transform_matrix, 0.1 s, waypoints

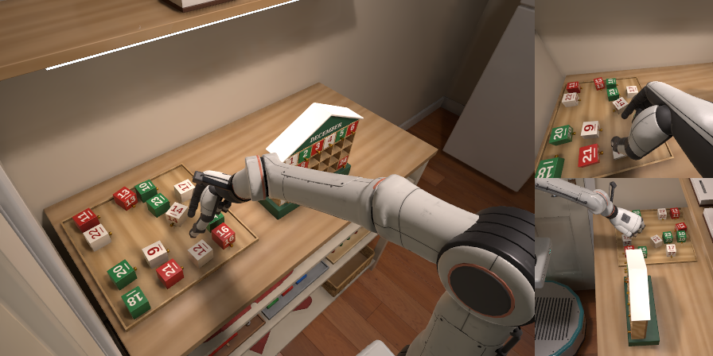R 629 138 133, 7 50 -86, 92 -37 -13, 30, tips 21 31 177, 21 102 179, 9 62 105, -14 57 94, -30 56 85. Base. Camera 89 345 852, 55 -44 -71, -58 -81 6
matrix: 0.385 0.920 0.073 0.629 0.786 -0.368 0.497 0.138 0.484 -0.134 -0.865 0.133; gripper: 0.030; thumb: 0.021 0.031 0.177; index: 0.021 0.102 0.179; middle: 0.009 0.062 0.105; ring: -0.014 0.057 0.094; little: -0.030 0.056 0.085
base: 0.000 0.000 0.000

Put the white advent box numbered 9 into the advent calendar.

matrix: 0.063 0.998 0.007 0.659 0.916 -0.060 0.397 0.198 0.396 -0.019 -0.918 0.095; gripper: 0.029; middle: 0.008 0.061 0.105; ring: -0.014 0.057 0.093
